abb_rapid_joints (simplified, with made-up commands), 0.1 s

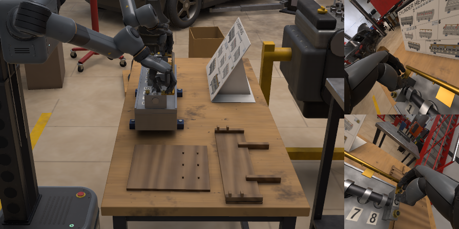R joints 99 90 -116 128 43 -50 91, 577 -267 189, 7 -1 -100, 98 -17 8, 20, tips 16 29 123, 25 65 125, 6 65 124, -13 40 67. L joints 113 49 -116 113 79 -85 143, 578 144 189, 3 6 -100, -50 -86 -7, 20, tips 17 -28 123, 25 -65 124, 6 -65 124, -13 -40 66. Torso joints 670. Base. Camera 617 -1826 865, 0 89 -45, 100 1 0
T_ROB_R: MoveAbsJ [98.5,90.1,-115.6,127.9,42.9,-49.8,90.6], v10, fine, tool0;
T_ROB_R: g_MoveTo 19.8;
T_ROB_R: Set_thumb [16.3,28.6,123.4];
T_ROB_R: Set_index [25.1,64.9,124.8];
T_ROB_R: Set_middle [5.6,64.9,124.2];
T_ROB_R: Set_ring [-13.1,40.2,66.7];
T_ROB_L: MoveAbsJ [112.6,48.9,-115.8,113.0,79.5,-85.0,142.9], v10, fine, tool0;
T_ROB_L: g_MoveTo 20.3;
T_ROB_L: Set_thumb [17.1,-28.3,123.4];
T_ROB_L: Set_index [25.2,-65.0,124.5];
T_ROB_L: Set_middle [5.6,-65.1,124.2];
T_ROB_L: Set_ring [-13.1,-40.1,66.3];
Set_torso [670.5];
Set_base [0.0,0.0,0.0];

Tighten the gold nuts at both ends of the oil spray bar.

T_ROB_R: MoveAbsJ [98.6,90.0,-115.7,127.8,43.1,-49.7,90.3], v10, fine, tool0;
T_ROB_R: g_MoveTo 19.7;
T_ROB_R: Set_thumb [15.8,29.0,122.6];
T_ROB_R: Set_index [24.7,65.0,124.8];
T_ROB_R: Set_middle [5.6,64.3,124.5];
T_ROB_R: Set_ring [-13.1,40.2,66.8];
T_ROB_L: MoveAbsJ [112.6,48.9,-115.8,113.0,79.4,-84.9,142.8], v10, fine, tool0;
T_ROB_L: g_MoveTo 20.5;
T_ROB_L: Set_thumb [17.1,-27.7,123.5];
T_ROB_L: Set_index [24.8,-64.8,124.4];
T_ROB_L: Set_middle [5.6,-65.2,124.2];
T_ROB_L: Set_ring [-13.2,-40.2,65.7];
